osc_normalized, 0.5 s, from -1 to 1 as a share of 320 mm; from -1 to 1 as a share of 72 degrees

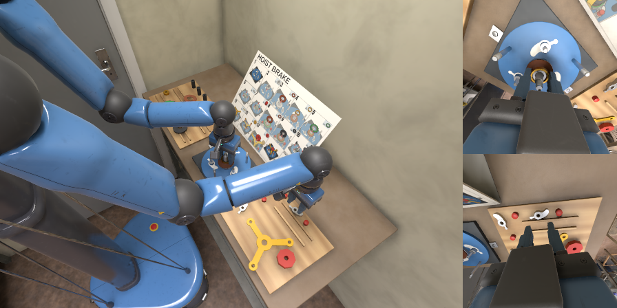R 545 -334 80, 0 0 -100, 9 -100 0, 32. L 456 -54 55, 1 1 -100, 50 -86 0, 36. Base. Camera 210 -524 790, 30 52 -80, 86 -51 -1

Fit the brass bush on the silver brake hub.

[0.000, 0.000, 0.000, 0.000, 0.000, 0.000, 0.30, -0.001, -0.002, -0.025, -0.006, 0.014, 0.000, 0.41, 0.000, 0.000, 0.000]
